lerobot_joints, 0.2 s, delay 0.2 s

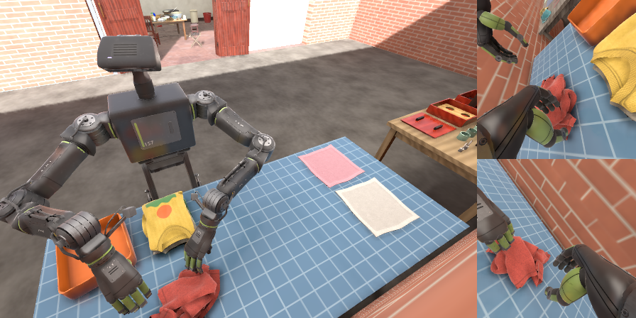R joints 74 42 -62 92 65 -72 21, 585 -175 967, 0 0 -100, 91 41 0, 45, tips 15 17 124, 21 77 126, 4 77 125, -13 77 121, -28 79 109. L joints 74 27 -84 90 70 -52 -8, 533 3 860, 17 7 -98, -36 93 1, 45, tips 15 -17 124, 21 -77 125, 4 -76 125, -12 -77 121, -28 -79 110. Torso joints 382. Base. Camera 872 -21 1607, -66 32 -68, 43 90 0
{"right_j1.pos": 73.6, "right_j2.pos": 41.9, "right_j3.pos": -62.0, "right_j4.pos": 91.7, "right_j5.pos": 64.8, "right_j6.pos": -71.9, "right_j7.pos": 21.0, "right_grip.pos": 47, "right_thumb_x.pos": 14.9, "right_thumb_y.pos": 16.7, "right_thumb_z.pos": 124.3, "right_index_x.pos": 20.9, "right_index_y.pos": 76.5, "right_index_z.pos": 125.6, "right_middle_x.pos": 4.0, "right_middle_y.pos": 77.2, "right_middle_z.pos": 125.1, "right_ring_x.pos": -12.7, "right_ring_y.pos": 77.2, "right_ring_z.pos": 121.5, "right_little_x.pos": -27.8, "right_little_y.pos": 79.2, "right_little_z.pos": 109.0, "left_j1.pos": 74.3, "left_j2.pos": 26.6, "left_j3.pos": -83.5, "left_j4.pos": 89.8, "left_j5.pos": 70.3, "left_j6.pos": -51.5, "left_j7.pos": -8.3, "left_grip.pos": 47, "left_thumb_x.pos": 15.2, "left_thumb_y.pos": -16.9, "left_thumb_z.pos": 124.0, "left_index_x.pos": 21.1, "left_index_y.pos": -77.0, "left_index_z.pos": 125.4, "left_middle_x.pos": 4.0, "left_middle_y.pos": -76.1, "left_middle_z.pos": 125.2, "left_ring_x.pos": -12.3, "left_ring_y.pos": -76.6, "left_ring_z.pos": 121.4, "left_little_x.pos": -27.6, "left_little_y.pos": -78.7, "left_little_z.pos": 109.7, "t1.pos": 382.3, "forward.pos": 0.0, "left.pos": 0.0, "turn_left.pos": 0.0}

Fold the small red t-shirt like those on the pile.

{"right_j1.pos": 73.7, "right_j2.pos": 41.8, "right_j3.pos": -62.0, "right_j4.pos": 91.7, "right_j5.pos": 64.8, "right_j6.pos": -71.9, "right_j7.pos": 21.0, "right_grip.pos": 47, "right_thumb_x.pos": 15.0, "right_thumb_y.pos": 17.0, "right_thumb_z.pos": 124.0, "right_index_x.pos": 20.9, "right_index_y.pos": 76.6, "right_index_z.pos": 125.6, "right_middle_x.pos": 4.0, "right_middle_y.pos": 77.4, "right_middle_z.pos": 125.1, "right_ring_x.pos": -12.7, "right_ring_y.pos": 77.2, "right_ring_z.pos": 121.4, "right_little_x.pos": -27.5, "right_little_y.pos": 78.9, "right_little_z.pos": 108.8, "left_j1.pos": 75.8, "left_j2.pos": 27.9, "left_j3.pos": -83.9, "left_j4.pos": 92.8, "left_j5.pos": 67.9, "left_j6.pos": -53.9, "left_j7.pos": 3.7, "left_grip.pos": 47, "left_thumb_x.pos": 15.2, "left_thumb_y.pos": -17.1, "left_thumb_z.pos": 123.9, "left_index_x.pos": 21.0, "left_index_y.pos": -77.2, "left_index_z.pos": 125.3, "left_middle_x.pos": 3.9, "left_middle_y.pos": -76.9, "left_middle_z.pos": 125.2, "left_ring_x.pos": -12.2, "left_ring_y.pos": -77.7, "left_ring_z.pos": 121.3, "left_little_x.pos": -27.7, "left_little_y.pos": -78.6, "left_little_z.pos": 109.8, "t1.pos": 382.1, "forward.pos": 0.0, "left.pos": 0.0, "turn_left.pos": 0.0}
